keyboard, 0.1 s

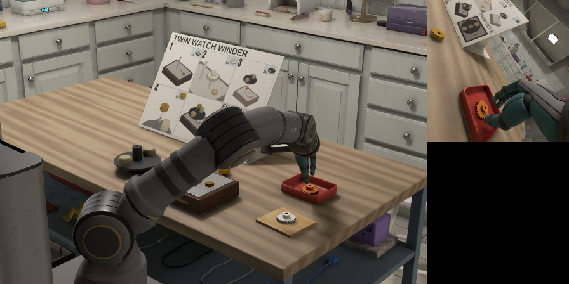R 224 672 1493, 15 98 15, 29 -18 94, 23, tips 13 21 105, 20 57 106, 6 57 105. Base. Camera 732, 0 37 93, 100 0 0

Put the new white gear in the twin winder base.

> a8 r2 s18 i1 l1
